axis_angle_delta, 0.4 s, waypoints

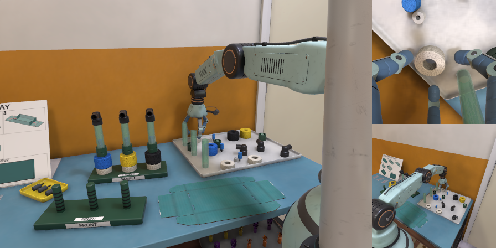R 714 -146 54, 12 -3 -99, -18 98 -5, 63, tips 0 -40 147, 34 19 146, -34 19 146. Base. Camera -154 449 406, 82 -50 -28, -53 -85 -3

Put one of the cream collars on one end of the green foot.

position: 0.2 -0.1 -2.8; rotation: -0.09 -0.25 0.96 3.8; gripper: 6.3; thumb: 0.0 0.0 0.0; index: 0.0 0.1 0.0; middle: 0.0 0.1 0.0
base: 0.0 0.0 0.0
